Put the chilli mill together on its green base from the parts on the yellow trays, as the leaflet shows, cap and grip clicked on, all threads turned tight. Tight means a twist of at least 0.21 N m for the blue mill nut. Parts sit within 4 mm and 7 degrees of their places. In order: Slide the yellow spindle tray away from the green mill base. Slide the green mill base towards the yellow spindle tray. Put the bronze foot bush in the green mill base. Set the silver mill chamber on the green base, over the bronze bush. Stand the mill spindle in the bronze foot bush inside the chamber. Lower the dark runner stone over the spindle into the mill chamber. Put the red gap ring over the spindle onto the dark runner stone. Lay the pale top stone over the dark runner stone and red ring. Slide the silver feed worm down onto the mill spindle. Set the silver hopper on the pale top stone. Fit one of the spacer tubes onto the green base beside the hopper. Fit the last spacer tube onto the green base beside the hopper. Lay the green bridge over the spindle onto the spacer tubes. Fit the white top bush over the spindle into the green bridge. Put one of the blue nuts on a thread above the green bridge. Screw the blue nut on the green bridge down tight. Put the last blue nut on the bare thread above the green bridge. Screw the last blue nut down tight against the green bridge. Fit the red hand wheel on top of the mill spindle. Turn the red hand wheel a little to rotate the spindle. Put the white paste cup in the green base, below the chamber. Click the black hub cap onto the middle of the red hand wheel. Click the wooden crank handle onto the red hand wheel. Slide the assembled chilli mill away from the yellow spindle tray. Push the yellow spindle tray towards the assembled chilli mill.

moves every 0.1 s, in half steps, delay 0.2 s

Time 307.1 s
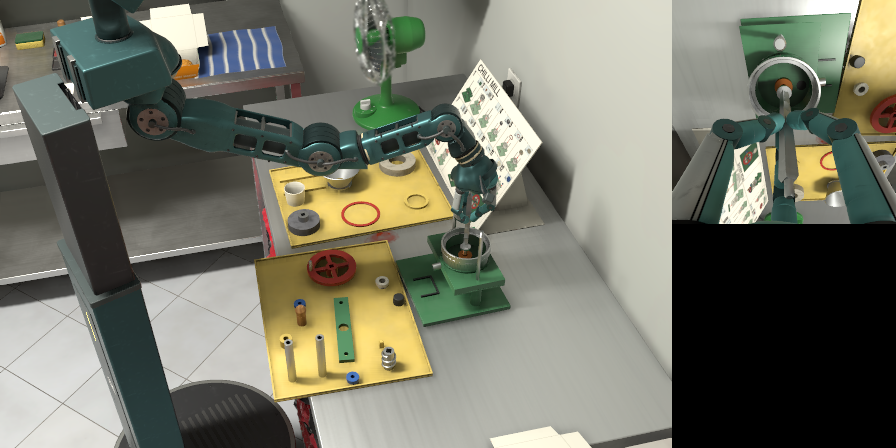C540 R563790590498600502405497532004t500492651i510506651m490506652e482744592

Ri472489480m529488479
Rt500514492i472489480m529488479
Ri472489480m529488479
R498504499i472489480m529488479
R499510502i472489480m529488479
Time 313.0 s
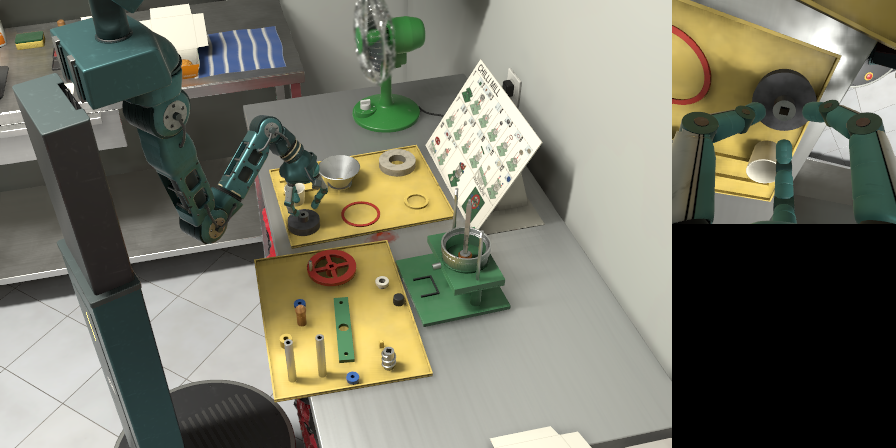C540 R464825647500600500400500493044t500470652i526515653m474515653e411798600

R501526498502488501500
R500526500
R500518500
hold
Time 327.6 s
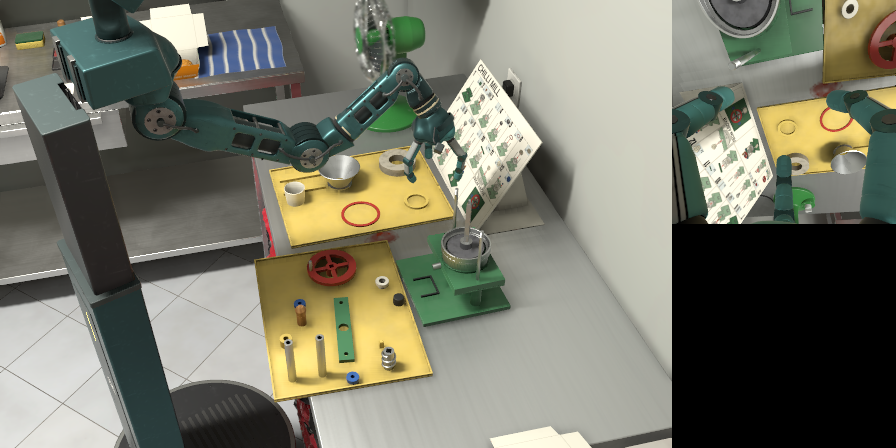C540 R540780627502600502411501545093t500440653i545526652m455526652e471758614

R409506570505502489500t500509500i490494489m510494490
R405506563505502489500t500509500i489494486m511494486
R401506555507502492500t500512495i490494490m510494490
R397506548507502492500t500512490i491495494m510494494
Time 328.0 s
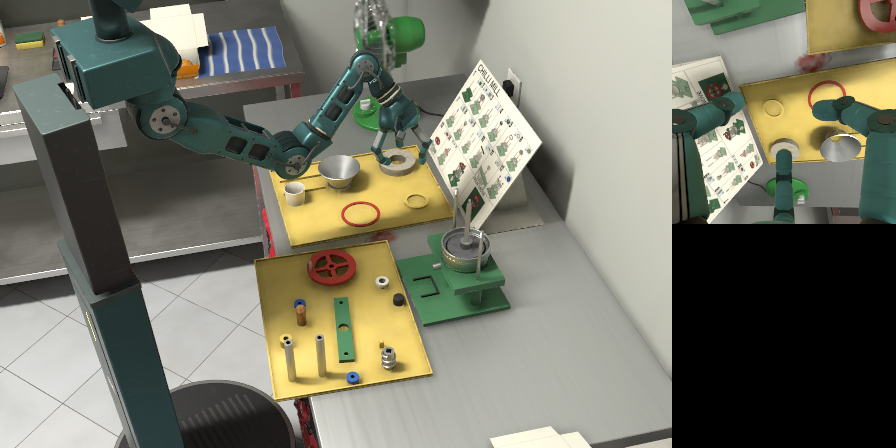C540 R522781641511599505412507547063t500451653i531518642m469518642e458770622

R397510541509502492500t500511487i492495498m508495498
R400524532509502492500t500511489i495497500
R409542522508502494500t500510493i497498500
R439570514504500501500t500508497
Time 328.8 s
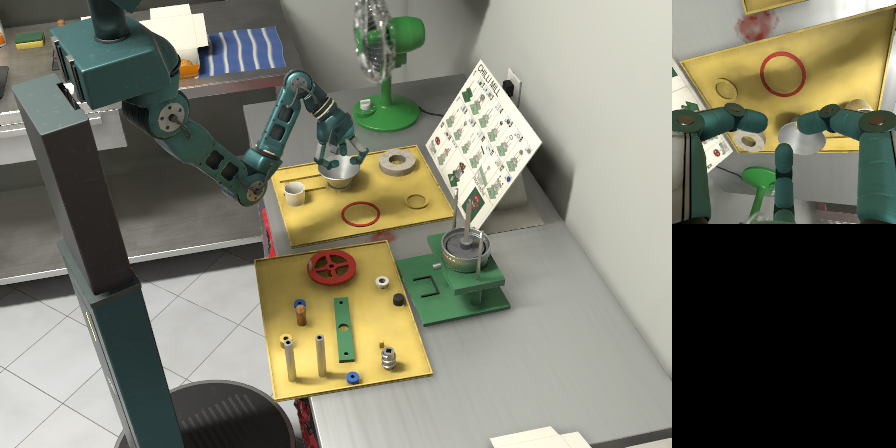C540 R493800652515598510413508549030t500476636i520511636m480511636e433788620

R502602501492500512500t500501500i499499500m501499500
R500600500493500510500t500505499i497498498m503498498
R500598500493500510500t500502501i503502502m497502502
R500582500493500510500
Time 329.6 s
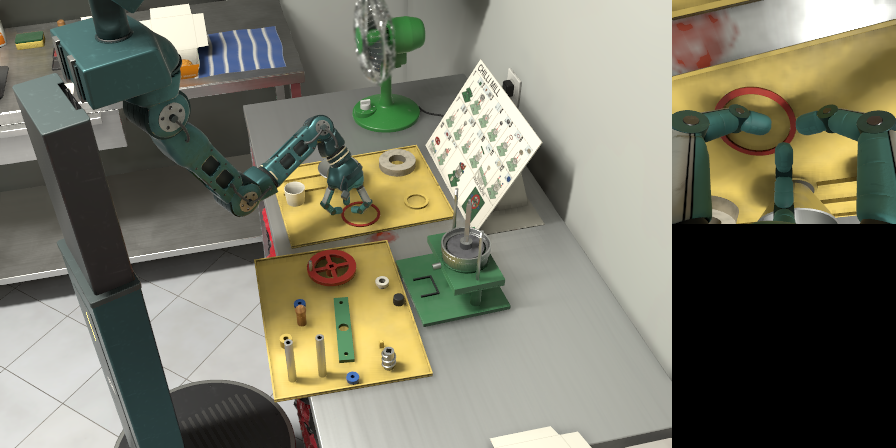C540 R493835652500600500413500549027t500478636i519511637m481511636e430790616

hold
R500516500
R503534499
R503542499
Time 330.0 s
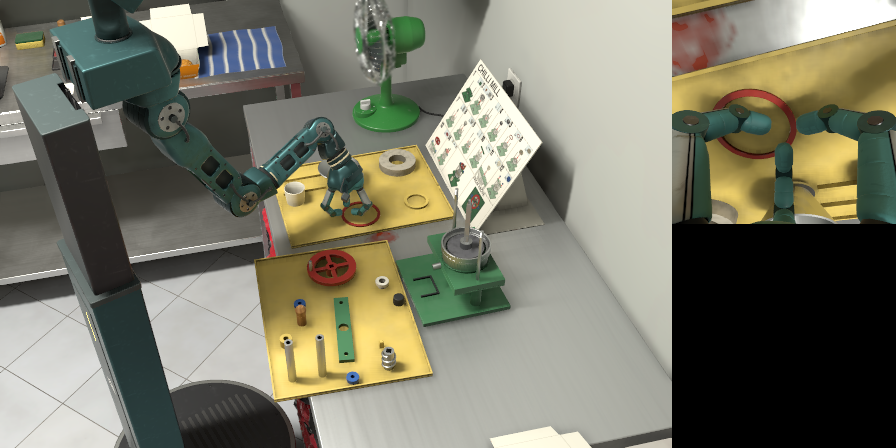C540 R493836652500600501413500549028t500478636i519511637m481511636e430790616

R503536499498500499500
R500522500
hold
Rt500505501i496498501m504498501
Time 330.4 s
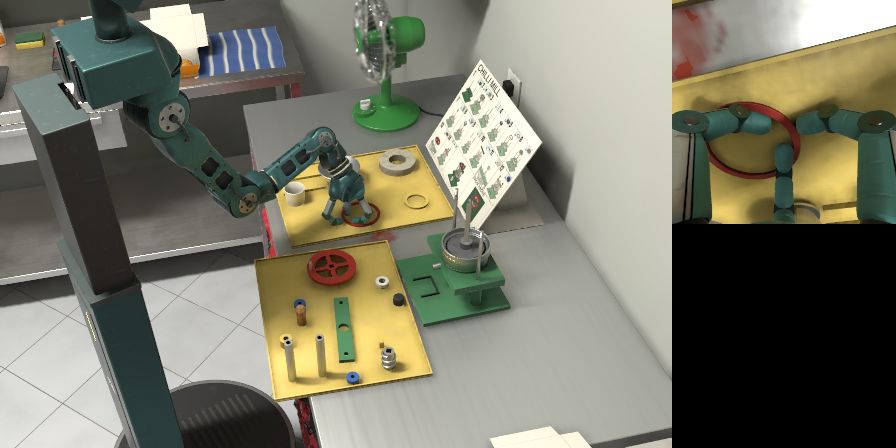C540 R493843652500600500413500549028t500478636i519511636m481511636e430790615

hold
Rt500505500
Rt500504500i496497500m504497500
Rt500504500i495497500m505497500
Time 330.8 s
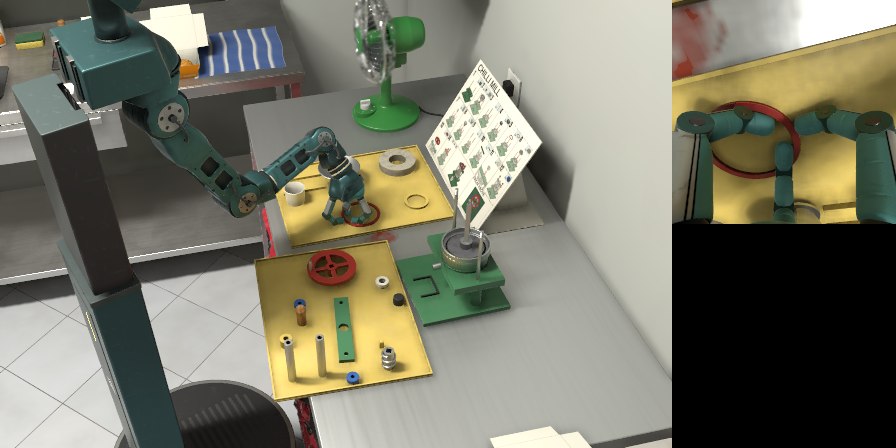C540 R493843652500600500413500549021t500482637i517510637m483510637e430790615

hold
Rt500504500i496498500m504498500
Rt500504500i498499500m504498500
Rt500504500i500500501m504498500
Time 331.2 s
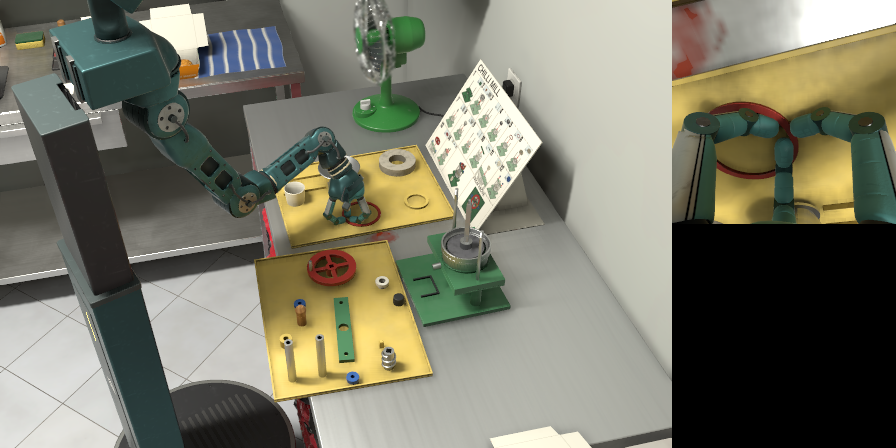C540 R493843652500600500413500548013t500486636i513508636m488507636e430790615

Rt500504500i501500500m504498500
Rt500504500m504498500
Rt500504500m504498500
Rt500504500m504498500
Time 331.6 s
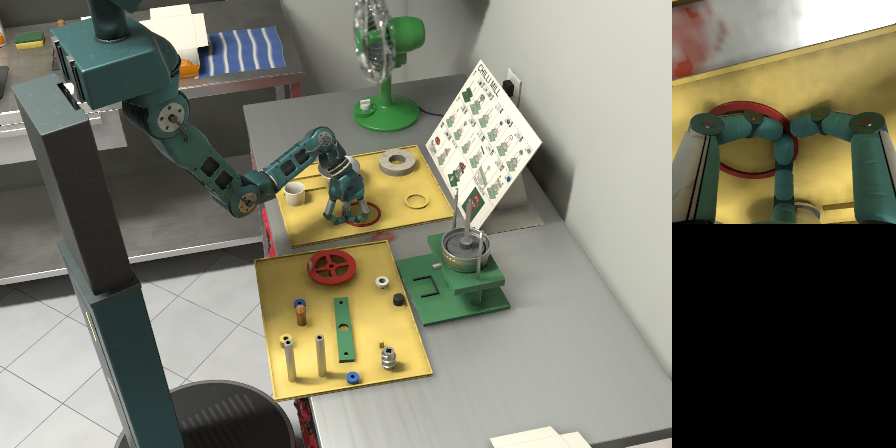C540 R493843652501600500413501548007t500491636i514508636m491505636e430790616

Rt500504500m504498500
Rt500501499i498499499m502499499
Rt500502497i495497497m504498496
R499508497499500502500
Rt500503498m505497497
Rt500504498i494497497m506497497
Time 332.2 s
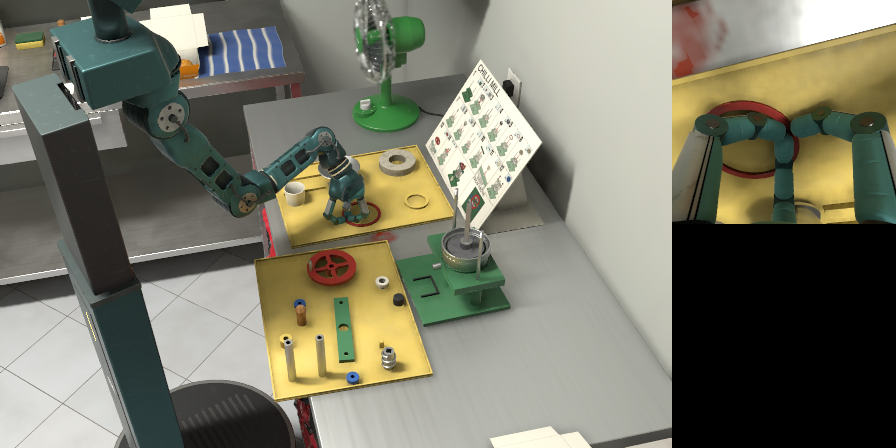C540 R493843652500600500413500548006t500492636i514508636m492505636e430790615

hold
Ri493496497m507496496
R499496497
R499482497
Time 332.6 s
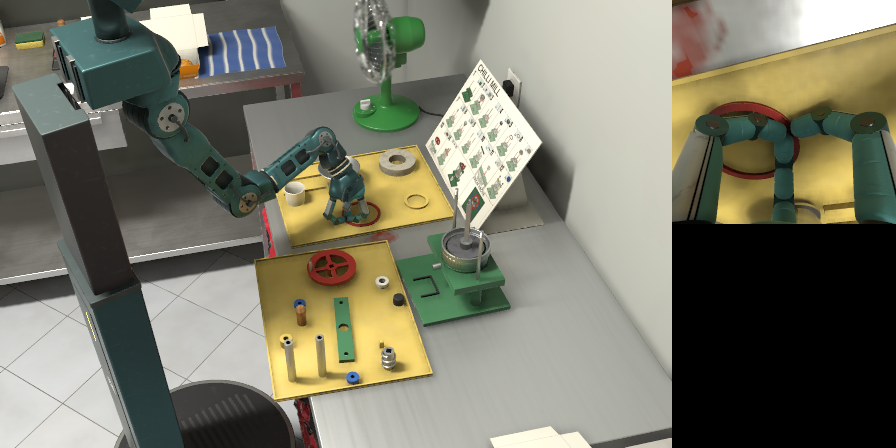C540 R493843652500600500413500549005t500493636i514508636m493504636e430790616

R500468500
R500460500
R500468500
R500484500
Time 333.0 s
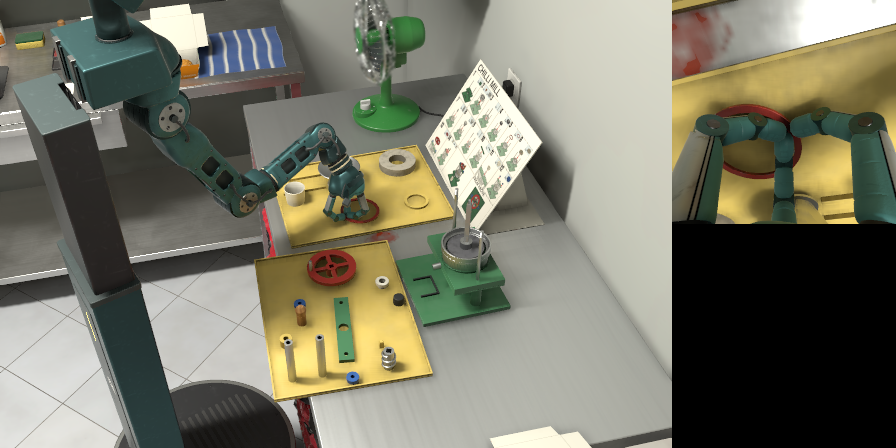C540 R493837652500600500413500548004t500493636i514508637m493504636e430790616

hold
R500500500
hold
R498490493
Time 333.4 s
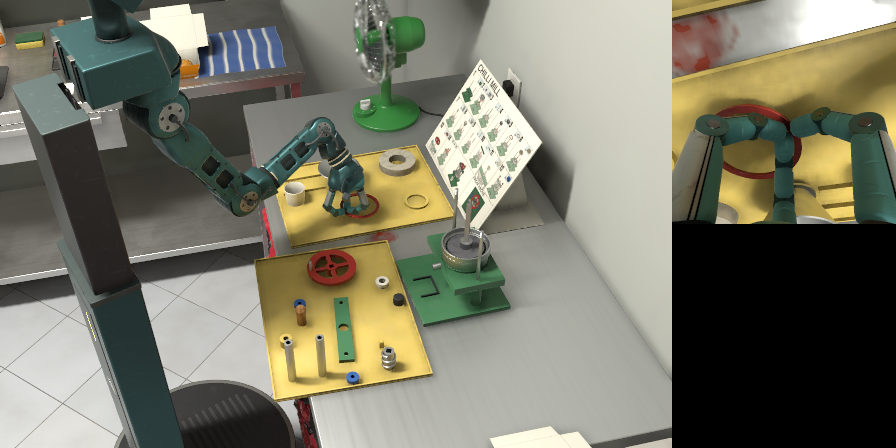C540 R493835652500600500413500548004t500493636i514508637m493504636e430790616

R498474480
R500456460500502500500
R503442438500504500500
R507434423500506500500
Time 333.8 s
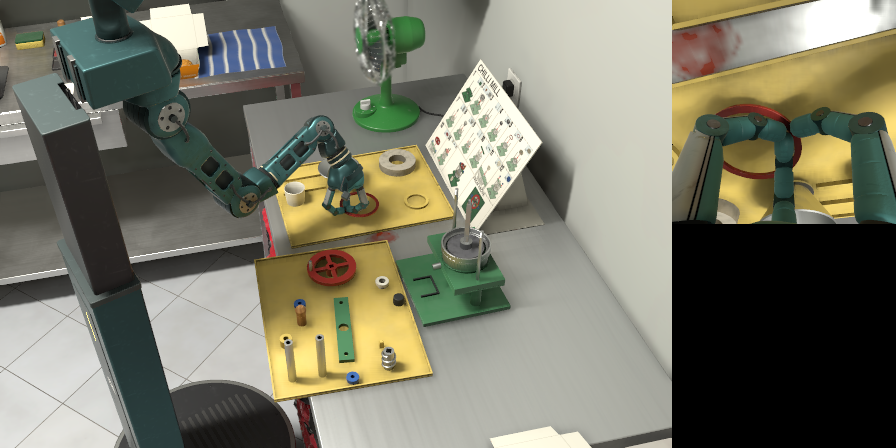C540 R493831648500600500413500549004t500493636i514508637m493504636e430791614

R512430420500506500500
R520426422498506499500
R527424427498506499500
R536424432498506499500
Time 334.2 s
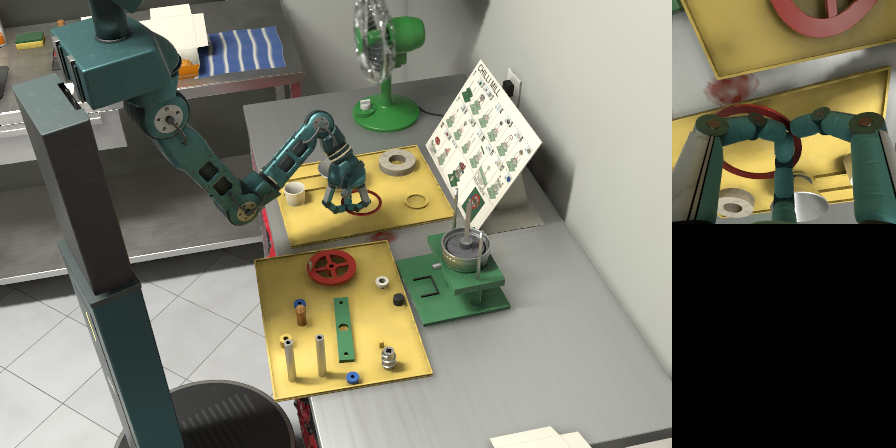C540 R495816632501600500415500552004t500493636i514508637m493504636e432791609

R546426435498506499500
R553428437498506499500
R559430439498506499500
R563434440
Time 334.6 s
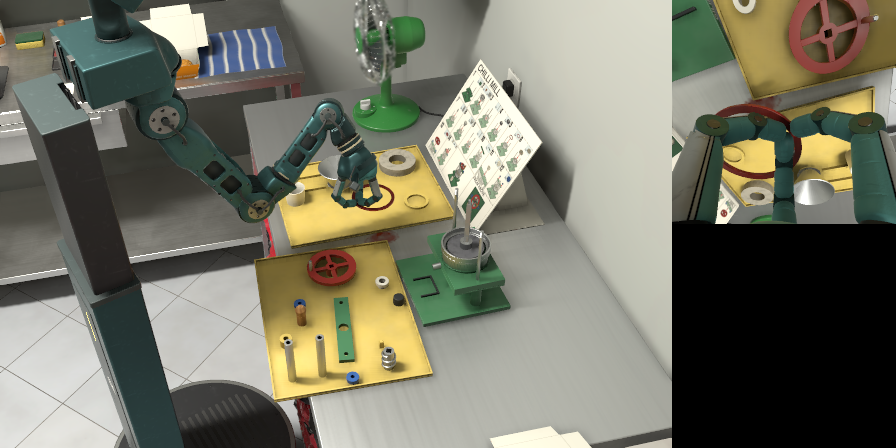C540 R504801618501600500417501556004t500493636i514508637m493504636e443786608

R567436441500504500500
R570440442501506498500
R572442443
R574446443499504497500
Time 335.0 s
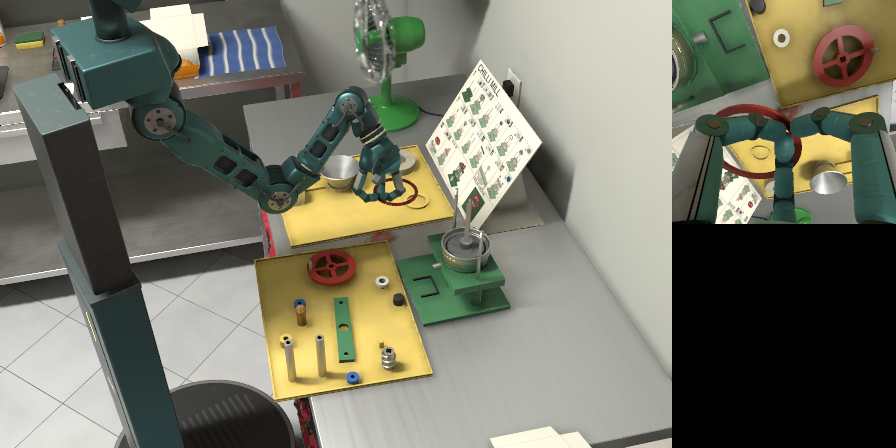C540 R518787606501600500419501559004t500493636i514508637m493504636e458777604

R577446442499504497500
R575450440499504497500
R577452440501504498500
R572462443501504498500
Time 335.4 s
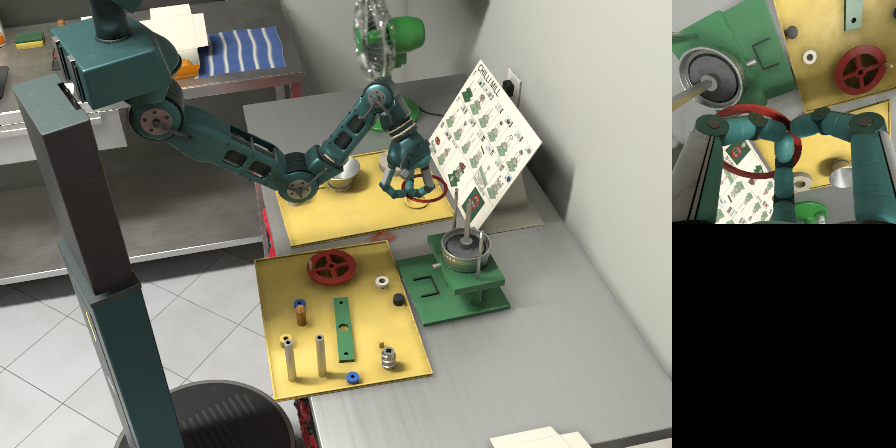C540 R533777594502600499421502561004t500493636i514508637m493504636e470764599

R562480450
R543506463499502497500
R522530482
R508534496
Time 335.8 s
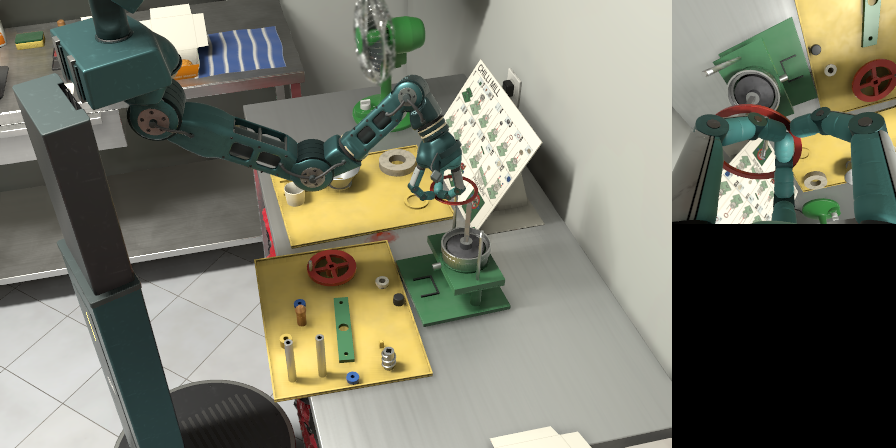C540 R546772584502600499422502562004t500493636i514508637m493504636e478754593

R502520501
hold
hold
hold
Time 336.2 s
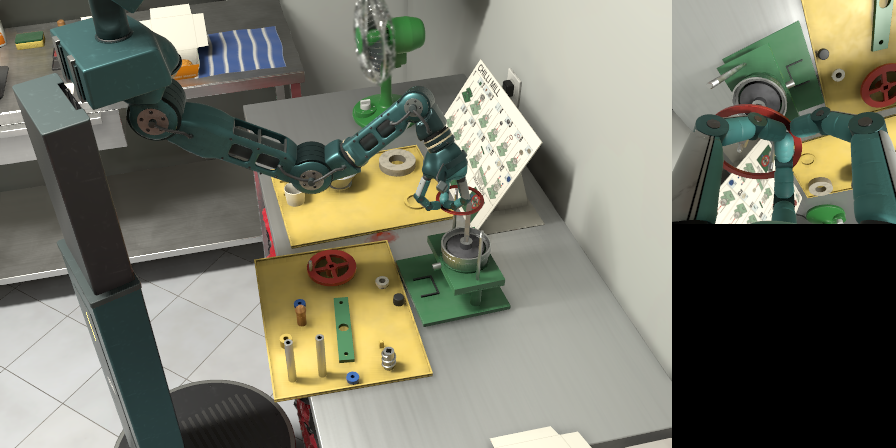C540 R547777583503600499422503563004t500493636i514508637m493504636e477756592

R500520500
R499544502
R497568501
R500580500
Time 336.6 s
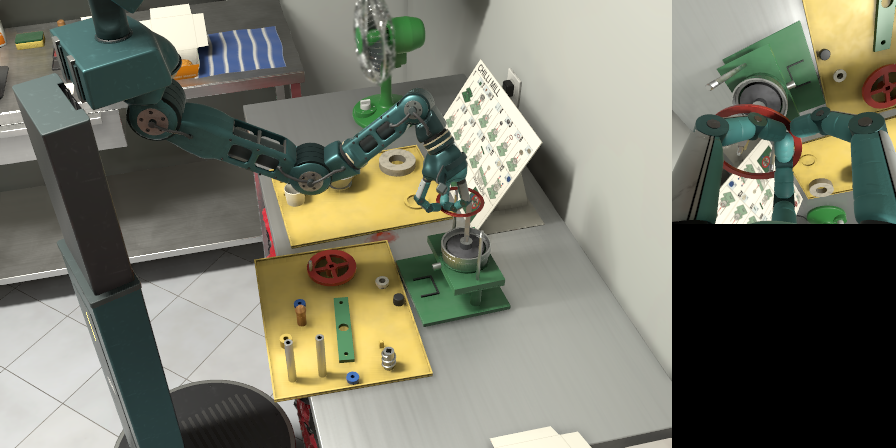C540 R547781583503600499422503563004t500493636i514508637m493504636e475758592

R500590500t500504497
R500588500
R500578500499500497500
R500564500
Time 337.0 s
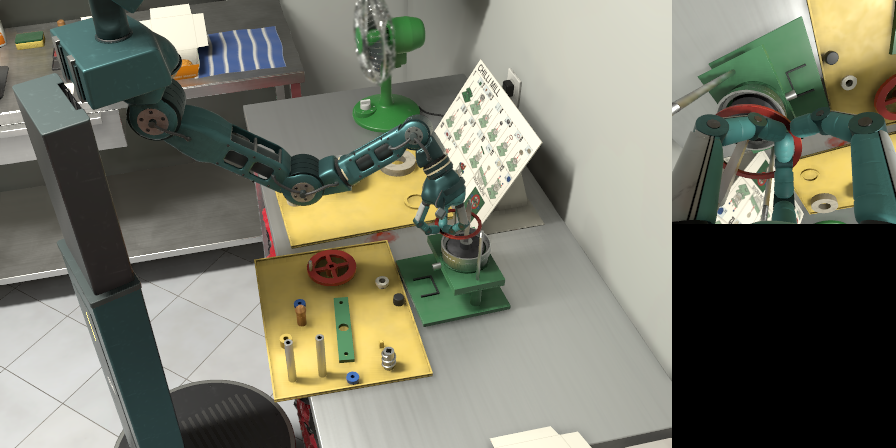C540 R547798583502600499422503563004t500493636i514508637m493504636e471765592

R498546499
R498530499t500503498i495497497m504498497
R500514500t500501499i498499499m501499499
R500504500t500499500i501500500m499500500
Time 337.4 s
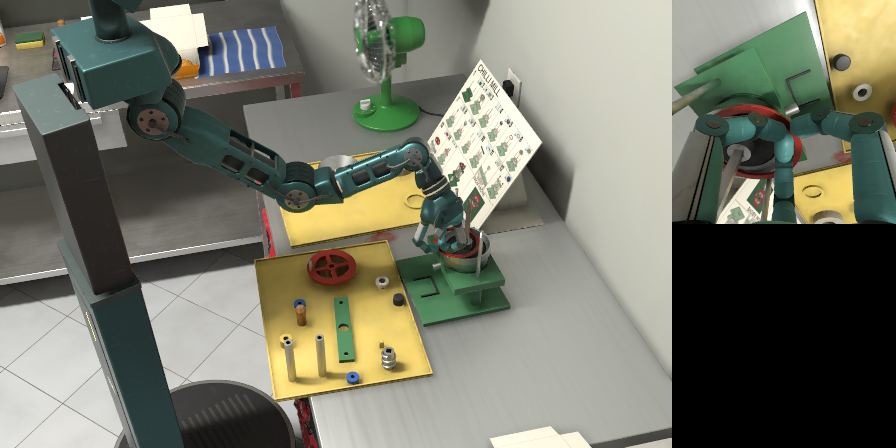C540 R547809583503600498422504563004t500493636i514508637m493504636e468769592

Rt500498500i501501500m499501500
Rt500498500i502501500m498501500
Rt500492500i506503500m493504500
Rt500491500m492504500
